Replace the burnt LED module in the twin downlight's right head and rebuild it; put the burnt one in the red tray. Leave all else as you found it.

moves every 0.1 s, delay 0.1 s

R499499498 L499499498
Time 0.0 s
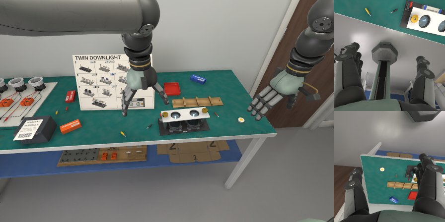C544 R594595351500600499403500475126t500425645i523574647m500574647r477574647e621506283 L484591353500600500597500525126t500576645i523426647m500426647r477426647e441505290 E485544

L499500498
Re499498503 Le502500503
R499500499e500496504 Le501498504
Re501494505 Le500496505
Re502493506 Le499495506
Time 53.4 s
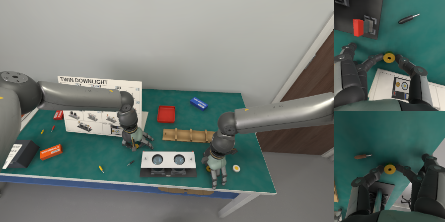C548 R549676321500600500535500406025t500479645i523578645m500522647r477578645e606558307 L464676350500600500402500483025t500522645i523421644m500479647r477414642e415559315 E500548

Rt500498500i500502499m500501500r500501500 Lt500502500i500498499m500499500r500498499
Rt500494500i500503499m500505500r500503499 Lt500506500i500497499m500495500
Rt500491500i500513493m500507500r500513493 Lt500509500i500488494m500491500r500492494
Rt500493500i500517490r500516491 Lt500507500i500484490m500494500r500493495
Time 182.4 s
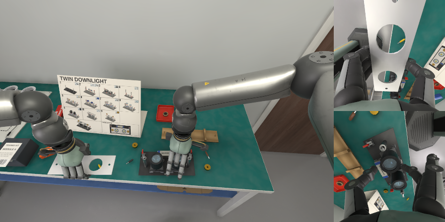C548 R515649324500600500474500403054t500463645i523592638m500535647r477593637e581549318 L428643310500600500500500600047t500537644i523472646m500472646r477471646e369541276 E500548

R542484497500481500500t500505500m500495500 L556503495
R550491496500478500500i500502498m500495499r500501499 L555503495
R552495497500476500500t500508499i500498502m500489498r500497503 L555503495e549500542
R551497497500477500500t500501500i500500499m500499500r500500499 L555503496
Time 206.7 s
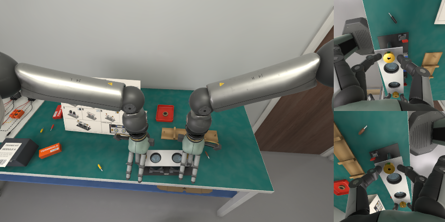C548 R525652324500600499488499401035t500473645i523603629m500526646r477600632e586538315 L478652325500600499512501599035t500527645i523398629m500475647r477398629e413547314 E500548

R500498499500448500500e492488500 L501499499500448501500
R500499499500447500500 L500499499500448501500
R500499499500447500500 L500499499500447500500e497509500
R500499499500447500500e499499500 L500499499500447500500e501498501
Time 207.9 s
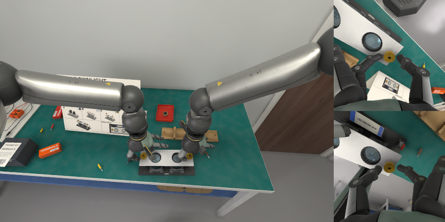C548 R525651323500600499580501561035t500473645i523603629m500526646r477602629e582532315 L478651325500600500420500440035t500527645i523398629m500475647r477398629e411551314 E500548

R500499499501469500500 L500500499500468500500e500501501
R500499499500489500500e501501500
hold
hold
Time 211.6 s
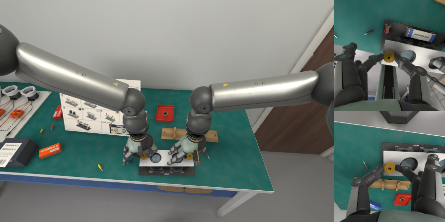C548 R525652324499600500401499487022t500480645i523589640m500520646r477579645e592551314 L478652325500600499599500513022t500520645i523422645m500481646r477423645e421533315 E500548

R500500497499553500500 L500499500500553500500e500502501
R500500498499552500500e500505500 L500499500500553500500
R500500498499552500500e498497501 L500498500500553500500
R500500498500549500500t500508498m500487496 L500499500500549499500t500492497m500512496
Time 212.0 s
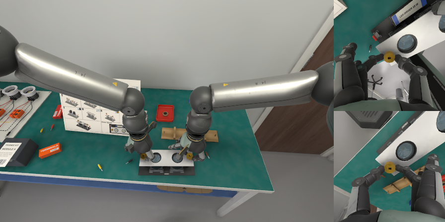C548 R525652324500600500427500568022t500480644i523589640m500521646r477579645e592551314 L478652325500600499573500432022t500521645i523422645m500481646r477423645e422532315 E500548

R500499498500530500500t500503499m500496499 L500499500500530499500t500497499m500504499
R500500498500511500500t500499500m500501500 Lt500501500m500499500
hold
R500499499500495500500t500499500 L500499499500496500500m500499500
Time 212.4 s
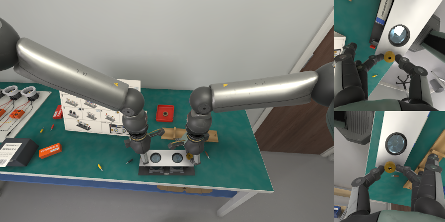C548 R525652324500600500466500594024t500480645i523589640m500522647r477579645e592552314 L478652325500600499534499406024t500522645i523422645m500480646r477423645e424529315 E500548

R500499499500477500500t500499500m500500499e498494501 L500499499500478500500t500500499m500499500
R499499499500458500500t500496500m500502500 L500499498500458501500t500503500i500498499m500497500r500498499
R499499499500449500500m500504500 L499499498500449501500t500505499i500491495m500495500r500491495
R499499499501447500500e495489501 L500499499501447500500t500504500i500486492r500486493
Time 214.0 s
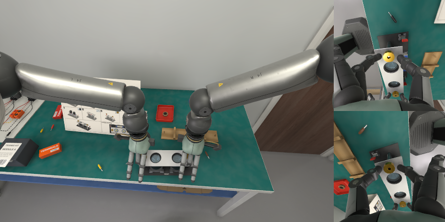C548 R525652324500600500488500401035t500473645i523597634m500526647r477600631e585536315 L478652325501600499512500599035t500527645i523398629m500474646r477398629e413547314 E500548

R500499499501448500500e493494500 L501499499500448501500
R500499499501447500500e499500500 L501499499500447501500
R501499499500447500500r500504497 L500499499500447500500e497506499
R501499499500448500500e500502500 L500499499500448500500e500498500
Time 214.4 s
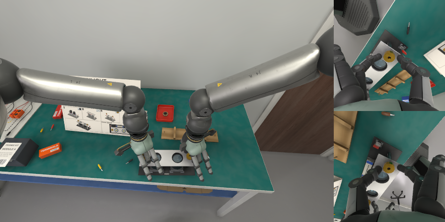C548 R525652323500600500561500421035t500473645i523598634m500526647r477600631e583533315 L478651325500600500439500579035t500527645i523398629m500474646r477398629e412550314 E500548

R500499499501448500500r500502498 L500500499500448501500
R500500499500447500500e502503500 L500500499500447501500e500506500
R500499500500447500500e500504501 L500499499500447500500e501498499
R500500499500448500500e501505501 L500499499500447500500e501496500
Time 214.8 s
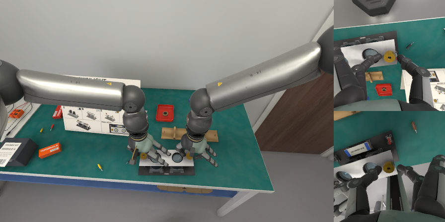C548 R525651324500600500599500487035t500473645i523598634m500526647r477603629e583532315 L478651325500600500401500513035t500527645i523398629m500474646r477398629e412551314 E500548

R500499499501448500500e501500500 L500499499500448501500
R500499498501447500500 L500499498500448501500e500502501
R500499499501447500500e495494500 L500499499500448500500e501497500
R500499499500451500500 L500499499501451500500
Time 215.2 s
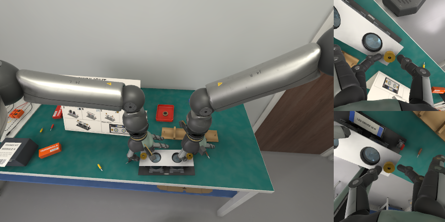C548 R525651324500600500585500552035t500473645i523598634m500526647r477603629e582532315 L478651325500600499415500448035t500527645i523398629m500474646r477398629e412550314 E500548

R500499499500469500500 L500500499500469500500
L500499499500489500500
L500499499
R500500499500500500500
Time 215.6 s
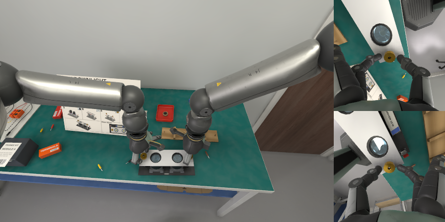C548 R525651324500600500543500590035t500473645i523598634m500526647r477603629e581530315 L478651325501600499456500410035t500527645i523398629m500474646r477398629e411551314 E500548

L501499499500500500500
hold
Rt500501500m500498500 Lt500498500m500501500
R500499498t500505500m500495500 L500500499t500495500m500505500
L500500499500499500500t500495500
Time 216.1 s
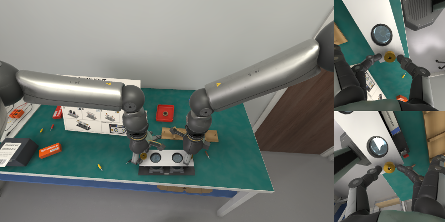C548 R525652324500600500543500590033t500474645i523598634m500525647r477603629e581530315 L478651325500600499457500410034t500526645i523398629m500475646r477398629e412551314 E500548

Rt500505500m500495500 Lt500495500m500505500
Rt500505500m500495500 Lt500498500m500505500
Rt500505500m500499500 L500499499t500500499m500505500
Rt500501500m500498499 Lt500497499m500502499
Rt500504498i500504497m500491497r500498502 Lt500493498i500502502m500508497r500502502
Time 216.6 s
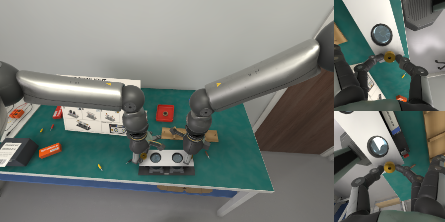C548 R525652323500600500543500590024t500479645i523598634m500521647r477603629e581530315 L478651325500600499457500410025t500523645i523398629m500480647r477398629e412551314 E500548

Rt500508497i500501500m500485495r500494505 Lt500489497i500506505m500513495r500506505
R500499499500503500500t500510496i500496503m500483494r500494505 L500499499500504500500t500488496i500506505m500515494
R500499499500521500500i500493505r500494505 L500499499500522500500i500506505m500515494r500506505
R500499499500541500500i500494505m500483494r500494505 L500499499501542500500i500506505r500506505e504489502
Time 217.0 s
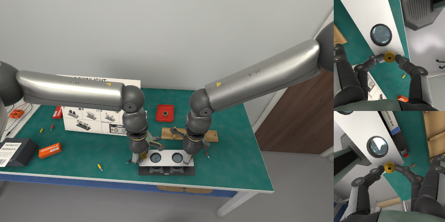C548 R525652323500600500548500588022t500480644i523595636m500520646r477598633e581530315 L478651325500600499452500412022t500522645i523403634m500481646r477403634e412551314 E500548

R500499499500551500500t500510497i500497502r500494505 L500499499501551500500i500506505r500507505
R500499499500553500500i500499501r500493505 L500499499500553500500i500506504r500506504
R501499499500553500500 L500499499500553500500
R501500499500553500500i500498501m500484494e506511499 L500499499500553499500r500505503e505489502
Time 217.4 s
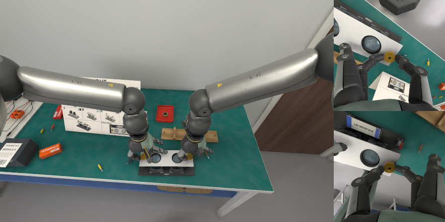C548 R525653323500600500591500542022t500480645i523590639m500519646r477592638e584536315 L478653325500600500409500459022t500521645i523410639m500481646r477410639e413548314 E500548

R500500499500553500500t500511496r500498501 L500499499500553499500
R501499498500553500500r500498501 L500499499500553500500i500497498r500505503
R501500499500553500500i500497502r500497502 L500499499500552500500e506489501
R501500499499553500500i500496502m500485495r500496502 L500499500500553500500
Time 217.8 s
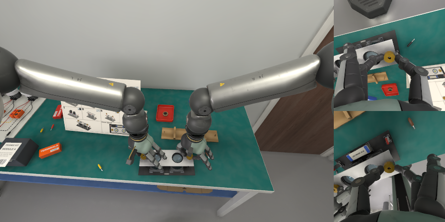C548 R525652323500600500590500456022t500479645i523588641m500519646r477587641e587540315 L478652325500600500411500545022t500521644i523415643m500481646r477415642e415543315 E500548

R501499498499552500500e503508500 L500499499500553500500
R501500498500553500500 L500499499500553500500
R501500498500553500500i500497501r500498501 L500499500500552499500
R501500498500553500500i500497502r500497501 L500499499500552499500e506487499
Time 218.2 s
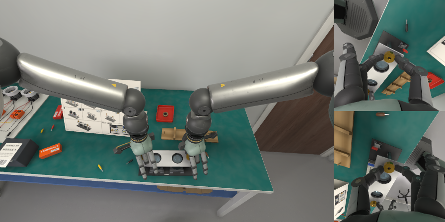C548 R525653323499600500541500409022t500479645i523583643m500518646r477583643e589545315 L478653325500600500459500591022t500521644i523415642m500481646r477416643e418539315 E500548

R501500498499553499500i500496502e503510500 L500498499500553499500
R502499498499553500500 L500498499500553500500
R501500498500553500500i500499500r500497501 L500499499500553500500t500491497m500517494r500501501e503500501
R501500497500553499500i500499500 L500499499501553499500
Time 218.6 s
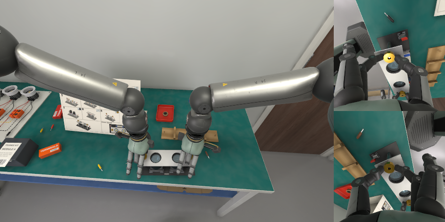C548 R525652324499600500465499407022t500479645i523579645m500519647r477580644e591549314 L478652325500600499535501594022t500521644i523415642m500481646r477416643e421532315 E500548

R501500497499553499500e500505500 L500499499501553499500r500500499e499502500
R501500497499552500500e499496500 L500499499500553500500r500497498e501502501
R501500497500553500500 L500499499500553500500r500498499
R501500497500552500500e501505500 L500499499500552499500t500490497r500502501e500501500
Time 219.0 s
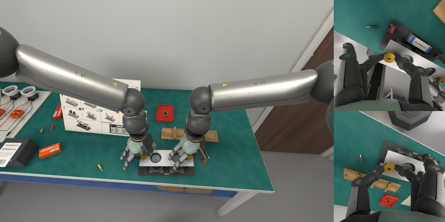C548 R525652324500600500405500468022t500479645i523578645m500519647r477578645e592551314 L478652325500600499595500532022t500521644i523414642m500481646r477415642e421533315 E500548

R501500497499553500500e499497501 L501499499500553499500r500502501
R501500497499553500500 L500499499500553499500e499503500
R501500497500553500500e500503500 L500498499501554499500r500501500e499504500
R501500497500553500500e501504500 L500499499501553500500
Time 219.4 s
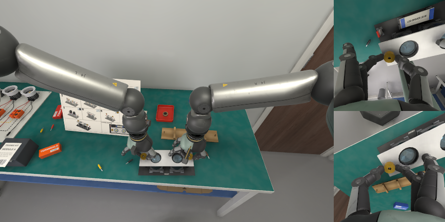C548 R525652324499600500411500545022t500480644i523578645m500520647r477578645e592551314 L478652325500600499589499455022t500521645i523414642m500481646r477417643e421532315 E500548

R500500497499552500500e498497501 L501499499500552500500
R500500497499549500500t500507498i500499500m500487496 L501499499500549500500t500492498m500512496r500502501
R500500498500530500500t500502499i500499500m500495499 L500499499500530499500t500497499i500499500m500504499r500500501
R500500498500511500500t500499500i500501500m500500501 Lt500501500m500499500r500499500
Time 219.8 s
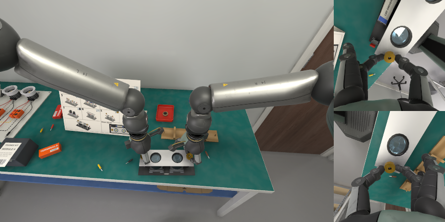C548 R525652324500600500457500590022t500480644i523578645m500520647r477578645e592551314 L478652325500600500543500410022t500521645i523414642m500481646r477418644e423529315 E500548

Ri500501500m500501500 L500499499500501500500
R500500498500496500500t500499500 L500499499500496500500t500501500i500500501
R500499499500477500500t500498500m500500499e497494501 L500499499500478500500t500501500i500502501m500499500
R500499499500458500500t500496500m500502499 L500499499500458501500t500503500i500499500m500497500r500499499
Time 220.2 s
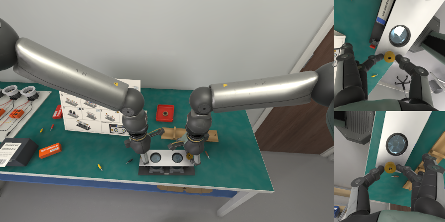C548 R525652323500600500460500592026t500479644i523579645m500523647r477578645e592551314 L478652325500600500540500408026t500523645i523413642m500479646r477418644e423529315 E500548

R500499499500449500500t500495500i500508496m500504499r500508496e495490501 L500500499500449501500t500504500m500495500
R499499499500448500500i500514492r500514492 L500500499500448500500t500503500i500493495m500497500r500494497
R499499499501448500500i500514492m500502500r500514492e494489502 L500499498500448500500i500488491m500498500r500488492e493511501
R499498499501448500500t500498500i500513491m500500501r500513492 L500498499500448501500i500490493r500489493
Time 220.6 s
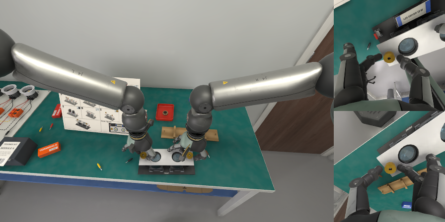C548 R525650323500600499408500540034t500475645i523588640m500526646r477587640e591546314 L478650325500600499592499460033t500526645i523415642m500476647r477413641e419533315 E500548

R500499499500448500500i500511492m500499500r500510493 L500500499500448501500i500485488r500494495
R501500499500447500500i500508493r500509493 L500501499500447500500r500494495
R500499500500448500500i500505496e494489501 L500499499500448500500
R500499499500448500500 L499499499500448501500i500494495r500489491
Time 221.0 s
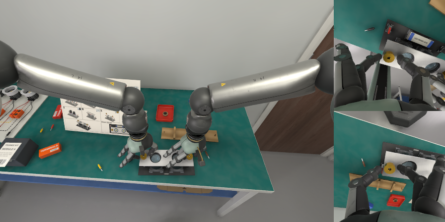C548 R525652323499600500407499464034t500473645i523600631m500525647r477600631e589543315 L478652325501600499593500536034t500527645i523404635m500475647r477407637e416539315 E500548

R500499499501447500500 L500499499500447501500i500494495e497510500
R500499499501447500500 L500500499500448501500i500494495
R500499499500447500500e491488501 L500499499500448501500i500496496r500497497
R500499499500448500500 L500499499500448501500i500498498
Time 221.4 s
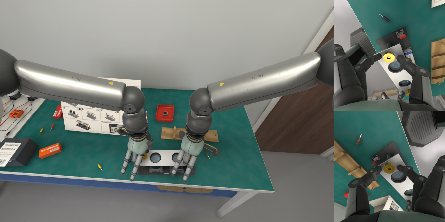C548 R525652323500600500459500409034t500473645i523602629m500525647r477602630e586538315 L478652325500600499541501591034t500527645i523399631m500475647r477397629e414544315 E500548

R500499499501448500500 L500499499501447500500
R500500499501448500500e491489500 L500500498501448501500i500499499e497510499
R500499499500448500500e495494500 L500500499500448501500
R500499499500448500500e500499500 L501499499500448500500
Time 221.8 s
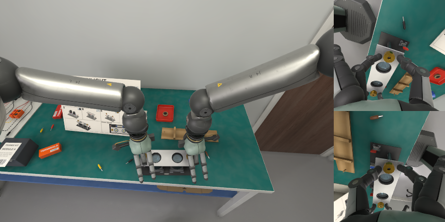C548 R525652323500600500526500404034t500473645i523602629m500525647r477602630e583533315 L478652325500600500474500596034t500527645i523398630m500475647r477398629e412549314 E500548

R500499499500448500500 L501499499500448500500e498507500
R500499499501448500500e500501500 L500500499500448501500e502498501
R500499499501448500500 L500500499500448501500
R501500499500447500500e501506501 L500499499500447500500e498504500
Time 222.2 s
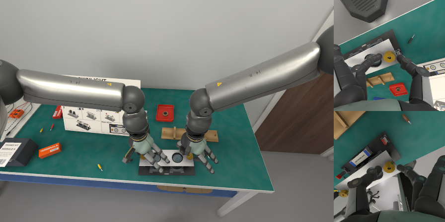C548 R525651323500600500591500458034t500473645i523602629m500525647r477602630e582532315 L478652325500600500409500542034t500527645i523398629m500475647r477397629e412550314 E500548

R500499499500447500500e502504501 L500499499500447500500e501497500
R500500499500448500500 L500499499500447500500e501495501
R500499499501447500500e500502500 L500499499500447501500
R500499499501447500500 L500499498500448501500e501502501
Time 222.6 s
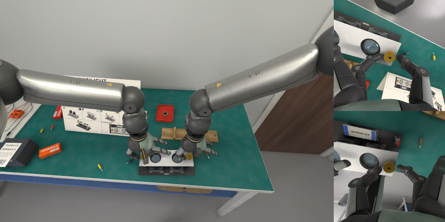C548 R525652323500600499597500526034t500473645i523602629m500525647r477602630e582532315 L478652325500600500403500474034t500527645i523398629m500475647r477397629e412550314 E500548

R500499498500447500500e498498500 L500499499500447500500e501498500
R500498500500451500500 L501499499501451500500
R500500499500469500500 L500500499500469500500
L500499499500489500500
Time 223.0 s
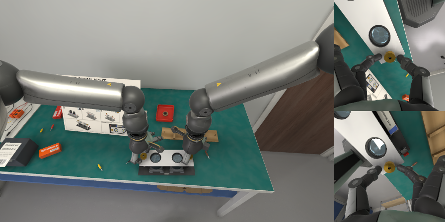C548 R525652323500600499547501588034t500473645i523602629m500525647r477602630e582531315 L478652325500600500453500412034t500527645i523398629m500475647r477397629e412551314 E500548

hold
hold
Rt500501500m500498500 Lt500498500m500502500
R501498499500499500500t500504500m500495500 L500499499500500500500t500495500m500505500
Lt500495500
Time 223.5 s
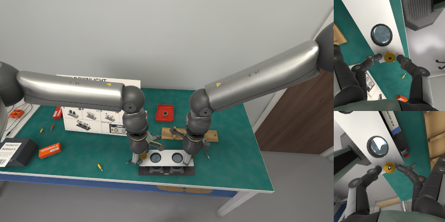C548 R525652323500600499543501590033t500473645i523602629m500524647r477602630e581531315 L478652325500600500457500410032t500526645i523398629m500476647r477397629e411552314 E500548

R500499499t500504500m500495500 Lt500495500m500505500
Rt500504500m500495500 Lt500497500m500505500
Rt500504500m500499500 Lt500500499m500505500
Rt500499500m500498499 Lt500496499m500504499r500501501
Rt500503499i500499501m500492497r500499501 Lt500492497i500504504m500510496r500505504
R500500499501504500500t500507498i500496503m500485495r500494505 L500500498500503500500t500487496i500506505m500515493r500506505
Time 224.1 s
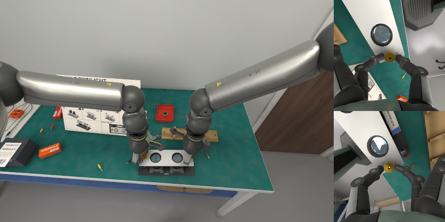C548 R525652323500600499543501590025t500478645i523602629m500521647r477602630e581530315 L478652325500600500457500410024t500523645i523398629m500481647r477398629e411551314 E500548

R500500498500521500500t500512496i500493506m500480493e500504501 L500499498500521500500t500486495i500506505m500518492r500506505
R500499498500540500500i500494505m500481493r500494505 L500499499500540500500i500506505m500518493r500506505
R500499498500549500500t500512496i500494505m500481493r500494505 L500499499500549500500i500506505r500506505e505489502
R500500498500551500500i500494505r500493505 L500499499500551500500i500507505r500507505
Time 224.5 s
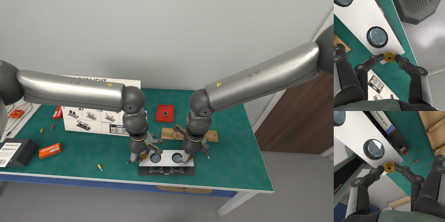C548 R525652323500600500568500573022t500479644i523597634m500519646r477596634e582532315 L478652325500600499432500427021t500521645i523404635m500482646r477404635e412550314 E500548

R500500499500552500500i500494504r500493505 L500499499500551499500r500507504
R500499499500551500500e506511500 L500499499500551499500e504489501
R500499499500551500500i500496502r500495503 L500499499500551499500i500504502r500506503
R501500499500551500500i500495503r500497502 L500499499500551500500i500505503m500519493r500507504
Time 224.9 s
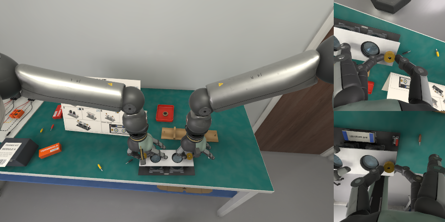C548 R525652323500600500600500506022t500479644i523590639m500518646r477589640e586537315 L478652325500600499400500494021t500521645i523411640m500482646r477413640e414545314 E500548

R501500499500552500500i500495503e506510500 L500499499500552500500e505489501
R501500498500551500500i500495503r500498501 L500499499500551500500i500505502r500506503
R501499498500551500500r500499500 L500499500500551499500
R501500499500551500500 L500499500500551499500e505488500
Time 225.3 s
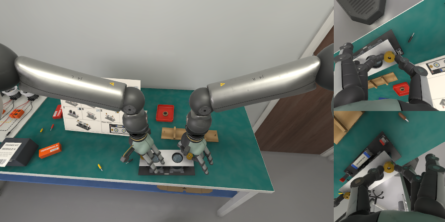C548 R525652323500600500576500435021t500478645i523584643m500518646r477586642e588542315 L478652325500600499424500565021t500521644i523416643m500481646r477420644e416541315 E500548

R501500499500551500500m500483493r500498501 L500499499501551500500i500504502
R501500499499551500500r500496502e502507500 L500499499501551500500
R502500499499551500500 L500499500500551500500
R501500498500550500500 L500499500500550499500
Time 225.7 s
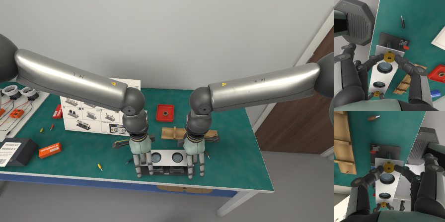C548 R525652324499600500510500401022t500478645i523583643m500518646r477583643e590546315 L478652325500600500490500599021t500520644i523421644m500481647r477422645e419536315 E500548

R502500498500543500500t500513495r500497501 L500498499500543499500
R502500498500537500500 L500499499501537500500e500501500
R502500498499534499500 L500499499501533500500
R501499498499533499500r500498501 L500498499500532500500
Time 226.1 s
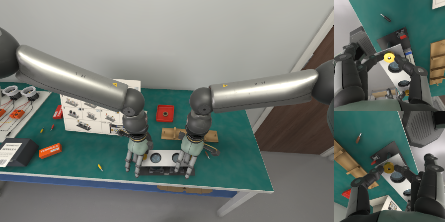C548 R525652323499600500448500415021t500479644i523583644m500518646r477579644e592550314 L478652325500600500552500585021t500520644i523422645m500481647r477422645e421534315 E500548

R501499498500533500500e500504501 L500499499500533500500
R501500498500533500500e499496500 L501499499500533500500e499500500
R501499498500532500500e497492501 L500498499500533499500e496506500
R501499498500531500500 L500499499500531499500
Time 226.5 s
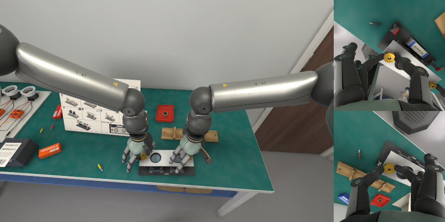C548 R525652323499600500417499444021t500479644i523583644m500518646r477578645e592551314 L478652325500600500583500556021t500520644i523422645m500481647r477422645e421532315 E500548

R501500499500524500500 L500499499500524500500
R501500498500516500500 L501499499501516500500
R501499499500499500500 L501499499500499500500
hold
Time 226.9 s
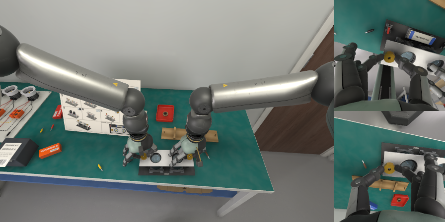C548 R525652323499600500401499483022t500479644i523583644m500519646r477577645e592551314 L478652325500600500598500517022t500521644i523422645m500481647r477422645e421533315 E500548

hold
hold
Lt500488496m500520491
hold
R501499499500511500500
